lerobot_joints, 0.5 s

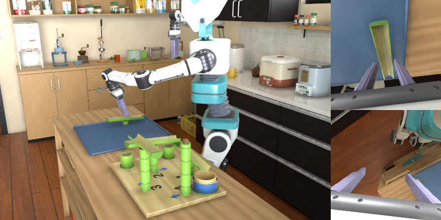R joints 146 63 -106 121 -51 106 -120, 299 -270 374, 0 0 -100, 0 100 0, 128. L joints 73 16 -72 53 -92 95 75, 532 99 73, -26 -22 -94, 64 -77 0, 53. Torso joints 387. Base. Camera -137 1858 656, 22 -93 -29, -97 -23 -1
{"right_j1.pos": 145.6, "right_j2.pos": 63.1, "right_j3.pos": -106.3, "right_j4.pos": 121.1, "right_j5.pos": -51.2, "right_j6.pos": 106.1, "right_j7.pos": -120.0, "right_grip.pos": 100, "left_j1.pos": 72.5, "left_j2.pos": 16.0, "left_j3.pos": -72.4, "left_j4.pos": 52.5, "left_j5.pos": -91.6, "left_j6.pos": 95.1, "left_j7.pos": 74.6, "left_grip.pos": 41, "t1.pos": 386.7, "forward.pos": 0.0, "left.pos": 0.0, "turn_left.pos": 0.0}

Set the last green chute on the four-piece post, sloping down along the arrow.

{"right_j1.pos": 145.6, "right_j2.pos": 63.2, "right_j3.pos": -106.3, "right_j4.pos": 121.2, "right_j5.pos": -51.1, "right_j6.pos": 106.1, "right_j7.pos": -120.0, "right_grip.pos": 100, "left_j1.pos": 70.3, "left_j2.pos": 14.7, "left_j3.pos": -73.4, "left_j4.pos": 49.3, "left_j5.pos": -92.6, "left_j6.pos": 92.3, "left_j7.pos": 72.0, "left_grip.pos": 27, "t1.pos": 386.7, "forward.pos": 0.0, "left.pos": 0.0, "turn_left.pos": 0.0}
